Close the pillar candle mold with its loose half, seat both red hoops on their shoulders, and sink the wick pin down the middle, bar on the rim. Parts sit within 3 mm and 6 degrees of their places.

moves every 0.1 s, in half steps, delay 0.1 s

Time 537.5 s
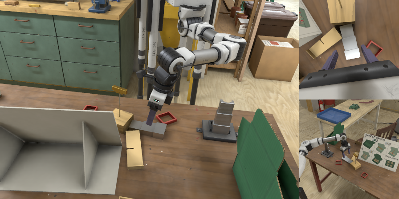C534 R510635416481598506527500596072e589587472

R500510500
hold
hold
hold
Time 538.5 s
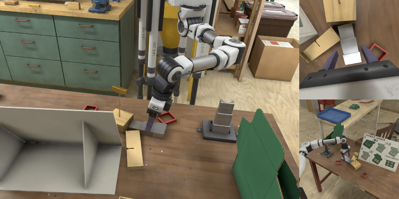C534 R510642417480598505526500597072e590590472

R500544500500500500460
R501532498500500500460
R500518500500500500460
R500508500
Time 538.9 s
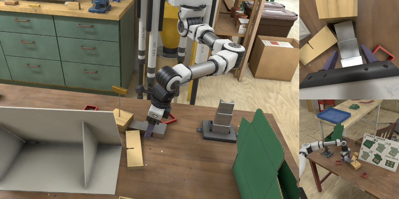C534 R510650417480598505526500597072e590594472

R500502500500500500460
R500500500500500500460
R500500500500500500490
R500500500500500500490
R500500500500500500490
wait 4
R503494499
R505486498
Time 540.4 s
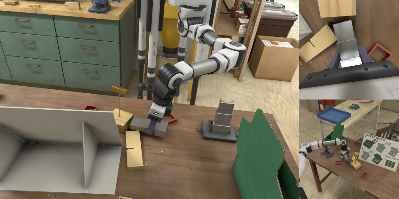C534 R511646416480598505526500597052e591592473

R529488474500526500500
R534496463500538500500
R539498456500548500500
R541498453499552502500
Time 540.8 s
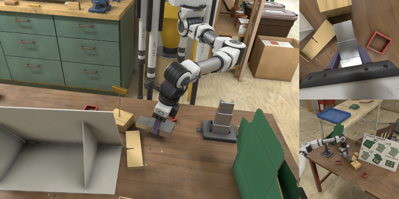C534 R517643411481598509542500591052e590591472

R542498451497554501500
R541498453497552501500
R536502459498544499500
R527506468498534499500
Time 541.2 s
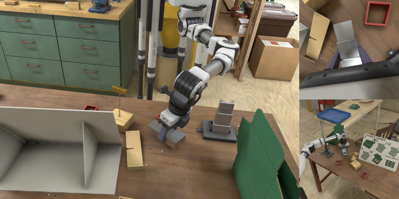C534 R526643402485598515571500570052e582590470

R515516481498520499500
R506524492
R501528498500502500500
R500526500
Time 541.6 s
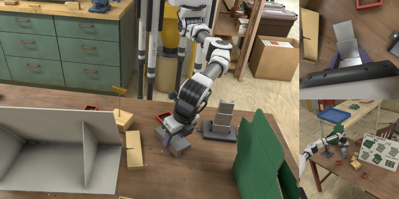C534 R529646397488598517582500557052e576591468

R500518500
R500510500
hold
hold
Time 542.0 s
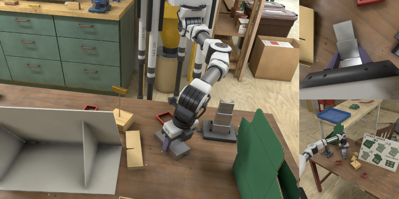C534 R529650397488598517582500557052e576593468

R500500500500500500517
hold
hold
hold
hold
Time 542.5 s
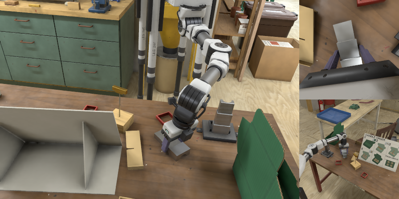C534 R529650397488598517582500557069e576593468

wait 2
R500502500496500498500
R499500502490500493500
R501498503479500484500
R501496503468500475500
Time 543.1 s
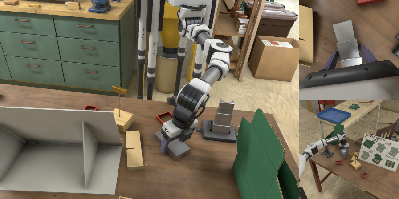C534 R529651397490598514582500557069e577593469

R498496504460500471500
R498496505457500470500
R498496504455498469500
R498498504456498467500e509476504
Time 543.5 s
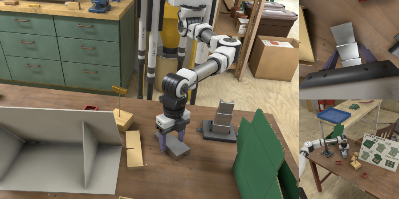C534 R529650398508599488582500557069e586587471

R497500503457500468500
R497502501460500471500
R499502502471500481500
R499500502483500488460
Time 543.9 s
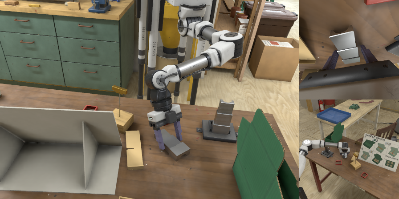C534 R528649399528587459582500557069e586583471

R502500501494500495460
R500500500499500497460
hold
R500500500500500500460
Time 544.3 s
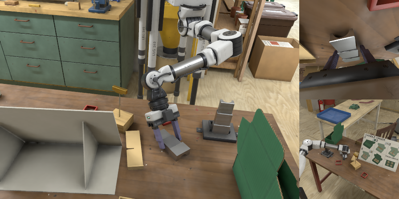C534 R528649399533582453582500557058e585582471

R500500500500500500490
R500500500500500500490
R500500500500500500490
hold
hold
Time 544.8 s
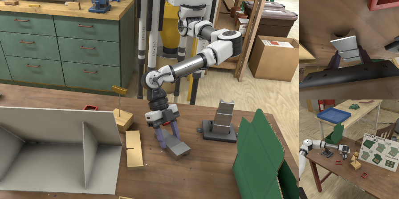C534 R528649399533582453582500557053e585582471

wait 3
R500488500
R501472503502498501500
R505438509503492503500
R508410517506484505500
R516394529514472513500
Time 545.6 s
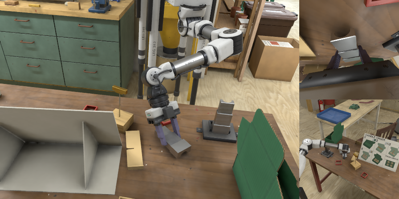C534 R529644399533583455581500559052e586579472

R519396541520460518500
R520412553521452522500
R517434560520450524500
R515464564518448528500e534486517
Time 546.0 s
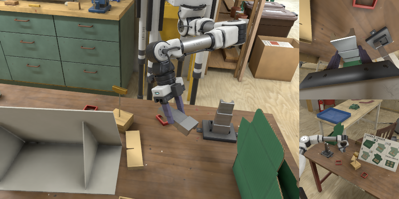C534 R532625407532591473564501577052e588570474

R513486565517448530500e541488521
R510498566515448531500e553500524
R510500566512448532500
R511502560509448533500
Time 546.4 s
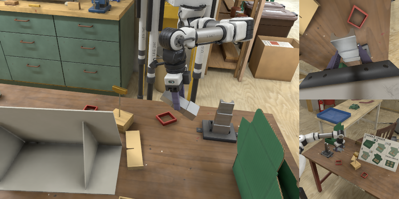C534 R535620420518598493533500595052e596569478

R514500552505448533500
R518500548502446534500
R521498540500446535500
R527500532495448535500
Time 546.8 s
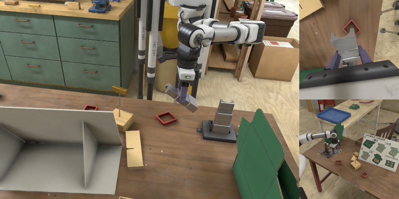C534 R538620430496600500497500600052e611573485

R531498525492448533500
R536498516490448533500
R542496508488448532500
R548496500485448528500
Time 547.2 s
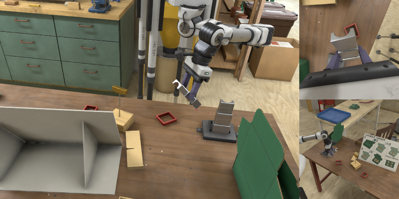C534 R544620436474596489461500592052e627580498

R553496495481448527500
R557496490478450525500e550544584
R560494488476450524500e546546584
R563494487473450521500
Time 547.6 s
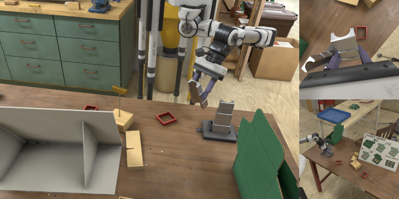C534 R554620435464587466431499572052e640588515

R565494487472448518500
R562498488471448516500e520544568
R561502486470450513500
R553512480472454509500
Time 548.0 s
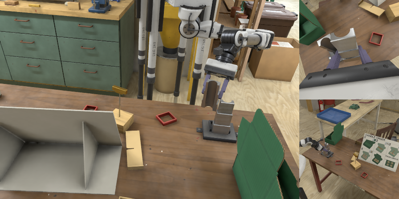C534 R567619432470572438410500543052e646597531

R545520474475458506500
R527526470480470504500
R515526472488482501500
R505518480
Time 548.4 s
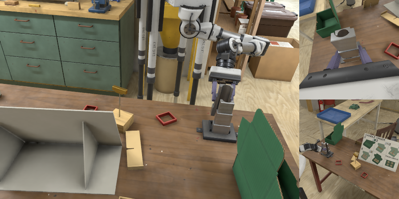C534 R575622427486558420401499516052e646608536

R501510487
hold
hold
hold
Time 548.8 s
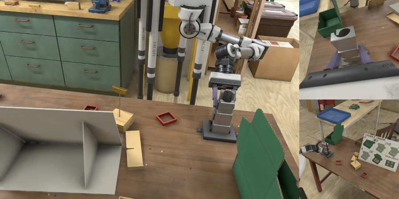C534 R576625424489557419401499513052e645611534

hold
hold
R500498500497500501500
hold
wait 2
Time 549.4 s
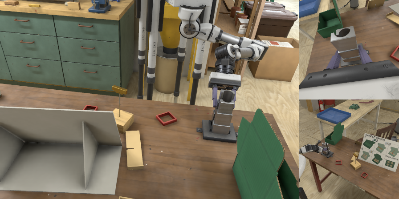C534 R576625424488556418401499514052e645611534

R498500495
R498502490
R495502487
R495502487
R498506490
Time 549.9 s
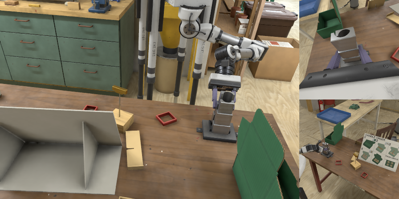C534 R575625422488556418401499514052e644612533

R500512496
R501516498
R500516500
R500514500
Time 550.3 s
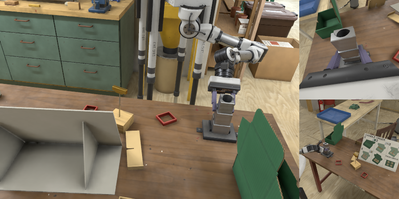C534 R575628421488556418401499513052e644613532

R500510500
hold
hold
R500502500501498498518
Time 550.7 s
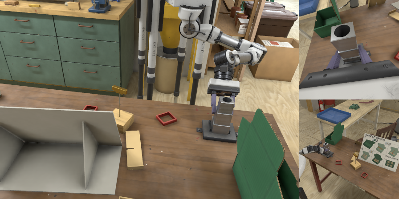C534 R575630421488556418401499514052e643615532

hold
R498502499500500500500
hold
R500500500
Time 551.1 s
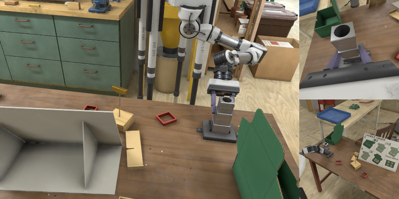C534 R575630421489556418401500513059e643615532

hold
hold
hold
R500490500
R500474500
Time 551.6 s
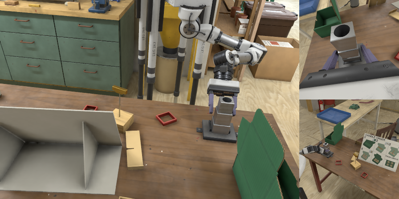C534 R575630421489556418401500513070e643615532

R498444499
R497420501
R497404501500502500500e505430480
R490400502502504501518
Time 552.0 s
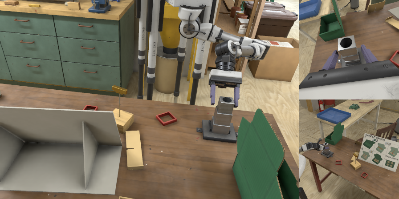C534 R575618421489556418401500513070e644609530

R471404507504514500500
R446418513507528499500
R417458518511542496500
R395500525515554496500
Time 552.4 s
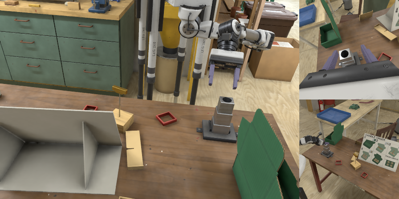C534 R567600422479559422403500526070e644595525

R382546528517562492500
R380574532516564489500
R382592533516564489500
R389594531514560489500
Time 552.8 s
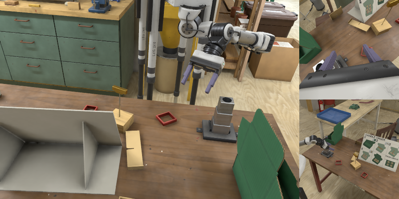C534 R544610429455569444423501563088e640595516

R404596527511552490500
R427594522507542490500
R457590513504526495500
R480580506502512496500
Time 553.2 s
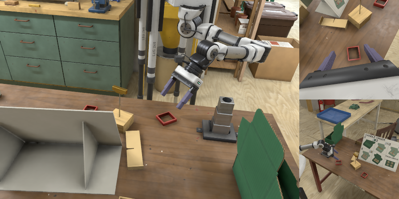C534 R526629434445576466448500586088e632601504

R495556502
R499532502
hold
R500504500
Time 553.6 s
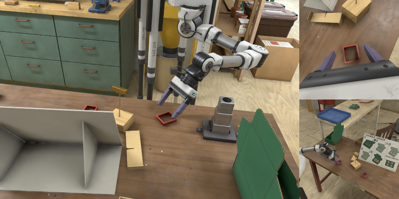C534 R525640435444577468451500587088e631607504

hold
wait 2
R502506501
R502516501501502503500
R504532502
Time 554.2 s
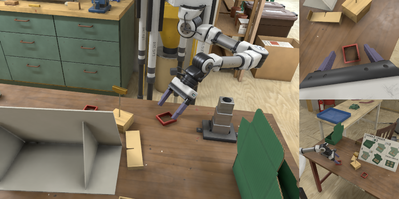C534 R525641435444577468451500587088e631608504

R504544502500500500460
R502540501500500500460
R499526502500500500460
hold
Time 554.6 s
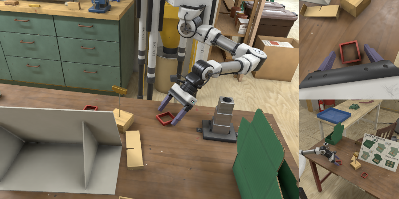C534 R525648435443576469452499587086e631612506

R500504500500500500460
R501500498500500500460
R501500498500500500490
R500500500500500500490
R500500500500500500490
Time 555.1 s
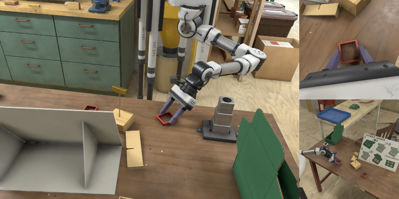C534 R525649435444576469452500587058e631613506

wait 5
R500492500
R500480500
R500452500
R502430501
